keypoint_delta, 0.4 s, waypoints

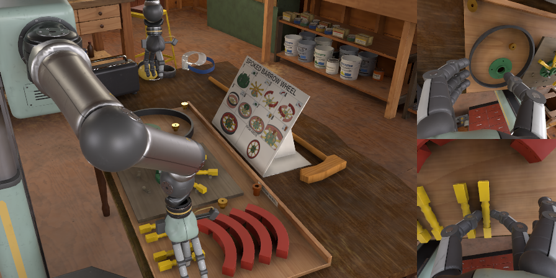R -69 795 803, 1 100 0, 39 -1 -92, 12, tips 0 -16 145, 23 93 136, 0 13 146, -23 94 136. L -205 630 1628, 2 97 -24, 44 -23 -87, 64, tips 0 42 145, 23 -39 147, 0 -39 147, -23 -39 147. Base. Camera 1587, 0 49 87, 100 0 0

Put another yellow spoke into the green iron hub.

R497463508505499490495499511t500504499i500497503m500495498r500495504 L500500500502499496498501504t500500500i500500500m500500500r500500500 B500500500
